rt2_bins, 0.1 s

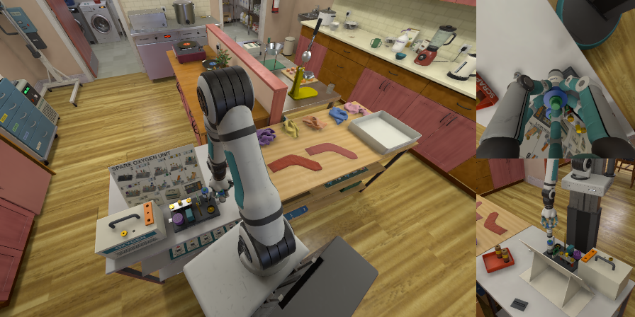R 416 -78 188, 0 -1 -100, 33 94 -1, 33, tips 0 -24 146, 22 -7 146, 15 20 146, -15 21 146, -24 -7 146. Base. Camera 2 139 1018, 50 -40 -77, -62 -79 0

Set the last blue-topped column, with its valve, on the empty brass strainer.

0 132 143 129 127 128 126 225 128 128 128 128 128 128 128 128 128 128 128 128 128 128 128 128 128 128
